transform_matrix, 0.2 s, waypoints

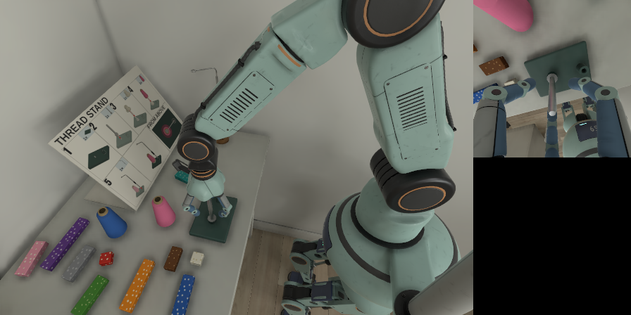R 396 116 100, 0 0 -100, -69 -73 0, 60, tips 0 -38 147, 33 19 147, -33 19 147. Base. Camera 209 419 668, 23 -64 -73, -94 -33 -1
matrix: 0.727 -0.687 -0.003 0.396 -0.687 -0.727 0.000 0.116 -0.002 0.003 -1.000 0.100; gripper: 0.060; thumb: 0.000 -0.038 0.147; index: 0.033 0.019 0.147; middle: -0.033 0.019 0.147
base: 0.000 0.000 0.000

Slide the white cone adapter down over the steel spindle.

matrix: 0.726 -0.687 -0.008 0.397 -0.688 -0.726 -0.001 0.114 -0.005 0.007 -1.000 0.143; gripper: 0.061; index: 0.034 0.019 0.147; middle: -0.034 0.020 0.147
